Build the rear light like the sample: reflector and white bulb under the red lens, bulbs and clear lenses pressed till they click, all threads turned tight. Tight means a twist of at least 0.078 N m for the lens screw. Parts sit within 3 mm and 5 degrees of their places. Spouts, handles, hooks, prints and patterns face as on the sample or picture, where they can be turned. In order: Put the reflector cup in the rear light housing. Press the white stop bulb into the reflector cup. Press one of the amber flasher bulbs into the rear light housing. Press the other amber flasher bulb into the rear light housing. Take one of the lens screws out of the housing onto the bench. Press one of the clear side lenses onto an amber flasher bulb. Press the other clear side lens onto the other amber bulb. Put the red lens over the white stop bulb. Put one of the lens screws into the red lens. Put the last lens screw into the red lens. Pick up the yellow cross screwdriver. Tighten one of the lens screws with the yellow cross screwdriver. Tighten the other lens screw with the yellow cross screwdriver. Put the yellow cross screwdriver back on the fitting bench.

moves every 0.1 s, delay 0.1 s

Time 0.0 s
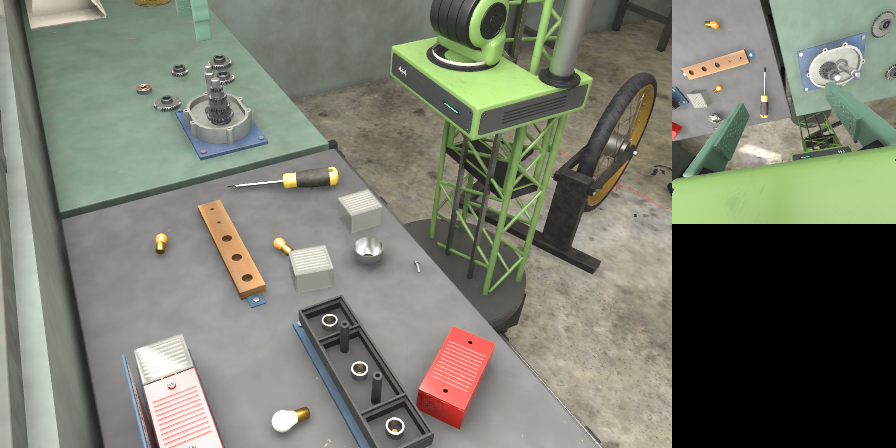C540 R443588480500600500456500590104e519461539

hold
B500499504
B500497513
B500495526
B500492539
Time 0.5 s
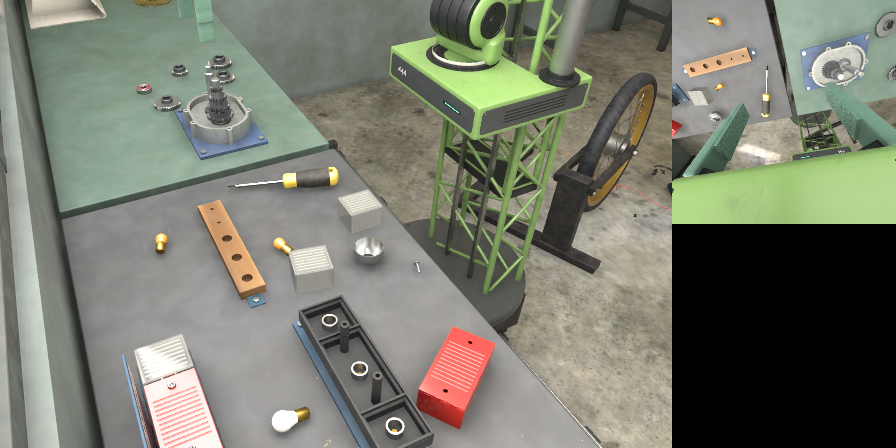C540 R445588477500600500454500589104e520461538

B500490551
B499488560
B498486567
B497485572
